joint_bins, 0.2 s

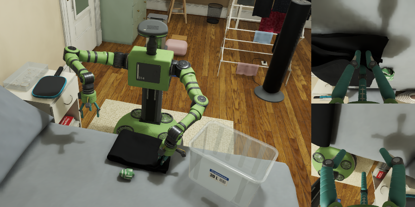R joints 120 61 -116 112 -80 78 -3, 461 -269 174, 13 5 -99, 77 -64 7, 89. L joints 75 31 -79 60 91 -80 -36, 593 182 36, 0 -25 -97, 88 45 -12, 16. Torso joints 376. Camera 1692 281 1222, -80 -11 -58, -18 98 6

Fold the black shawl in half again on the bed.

128 128 128 128 128 128 128 222 135 132 127 133 132 122 130 20 128
